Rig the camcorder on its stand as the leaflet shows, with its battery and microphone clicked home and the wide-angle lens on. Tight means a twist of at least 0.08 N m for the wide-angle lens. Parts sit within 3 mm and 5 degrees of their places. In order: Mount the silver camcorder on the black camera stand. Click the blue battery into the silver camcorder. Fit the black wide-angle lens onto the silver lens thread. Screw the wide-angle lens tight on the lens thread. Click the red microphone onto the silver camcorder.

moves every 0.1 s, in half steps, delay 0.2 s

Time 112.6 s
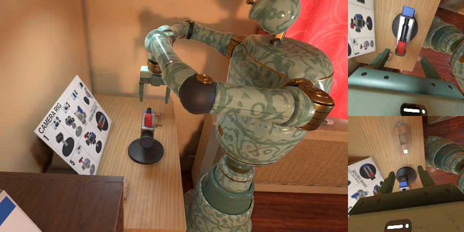C534 R497619481500600500600500505060e527568547 L494611425500600500600500507085e522562359

hold
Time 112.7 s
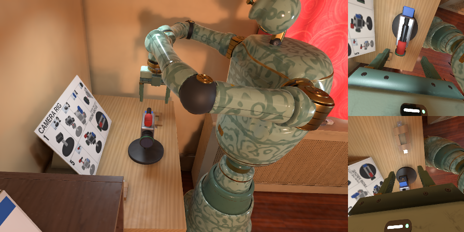C534 R497619481500600500600500505060e527568547 L494611425500600500600500507085e522562359

done
